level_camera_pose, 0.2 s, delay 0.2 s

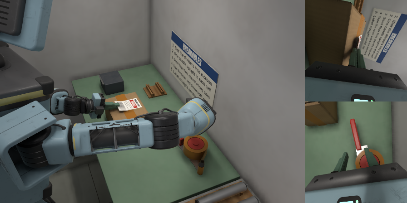R 144 885 889, -25 88 39, 85 1 53, 50. L -164 863 1035, 86 31 40, 28 -95 14, 0. Base. Camera 1794, 0 63 78, 100 -1 0
R536721472475588539585501553050 L459716509586531540528405514000 B500500500

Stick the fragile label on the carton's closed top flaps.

L459715509586531541528405514014
